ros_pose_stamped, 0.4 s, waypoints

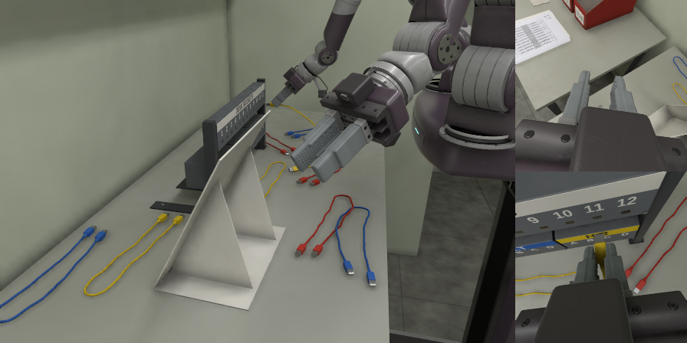R 554 -338 205, 69 0 -72, 0 -100 0, 14. L 319 525 364, 55 64 -53, 76 -65 -1, 29. Base. Camera 263 987 563, 24 -88 -41, -97 -26 -1
right_pose: {position: {x: 0.5542, y: -0.3377, z: 0.2046}, orientation: {x: -0.928, y: 0.000, z: -0.372, w: 0.002}}
right_gripper: {position: 0.0138}
left_pose: {position: {x: 0.3194, y: 0.5254, z: 0.3642}, orientation: {x: -0.796, y: -0.362, z: -0.439, w: 0.205}}
left_gripper: {position: 0.0287}
base: {forward: 0.0000, left: 0.0000, turn_left: 0.000}

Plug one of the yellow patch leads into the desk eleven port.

right_pose: {position: {x: 0.5543, y: -0.3379, z: 0.2040}, orientation: {x: -0.928, y: -0.001, z: -0.372, w: 0.002}}
right_gripper: {position: 0.0002}
left_pose: {position: {x: 0.3197, y: 0.5252, z: 0.3642}, orientation: {x: -0.796, y: -0.362, z: -0.439, w: 0.205}}
base: {forward: -0.0001, left: -0.0001, turn_left: 0.000}
